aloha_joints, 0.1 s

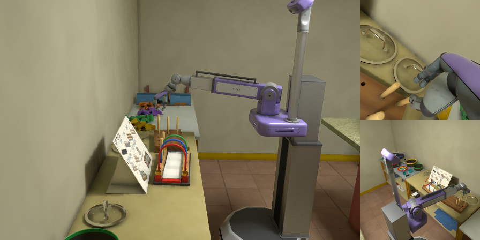R joints 16 94 124 11 -59 -19, 741 -151 1050, 0 0 -100, 100 0 0, 23, tips 15 29 121, 24 67 123, 6 67 123, -8 31 78, -18 33 70. Torso joints 707. Base. Camera 671 2079 1659, -3 -96 -29, -100 2 2
[0.280, 1.645, 0.124, 0.195, -1.030, -0.326, 0.25, 0.015, 0.029, 0.121, 0.024, 0.067, 0.123, 0.006, 0.067, 0.123, -0.008, 0.031, 0.078, -0.018, 0.033, 0.070, 0.707, 0.000, 0.000, 0.000]

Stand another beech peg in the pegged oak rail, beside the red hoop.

[0.279, 1.646, 0.123, 0.195, -1.031, -0.325, 0.25, 0.015, 0.029, 0.121, 0.023, 0.067, 0.123, 0.006, 0.067, 0.123, -0.008, 0.031, 0.077, -0.018, 0.033, 0.070, 0.707, 0.010, -0.023, -0.003]
